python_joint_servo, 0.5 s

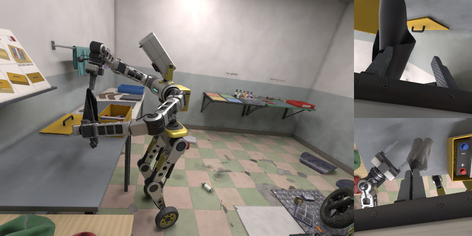R joints 110 0 -76 59 -85 101 -99, 499 52 1184, 17 11 -98, -30 -94 -16, 2. L joints 75 47 -90 75 -22 48 90, 550 114 976, 17 -92 -34, 98 19 0, 74. Torso joints 418. Base. Camera 492 1041 1400, -45 -82 -35, -89 44 13
right.servo_j([1.922, -0.006, -1.331, 1.029, -1.486, 1.768, -1.735])
right.gripper.move(0.002)
left.servo_j([1.308, 0.820, -1.569, 1.317, -0.392, 0.842, 1.571])
left.gripper.move(0.074)
torso.move(0.418)
base.move(0.000, 0.000, 0.000)

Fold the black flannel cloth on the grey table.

right.gripper.move(0.005)
left.servo_j([1.311, 0.842, -1.566, 1.326, -0.391, 0.856, 1.571])
left.gripper.move(0.073)
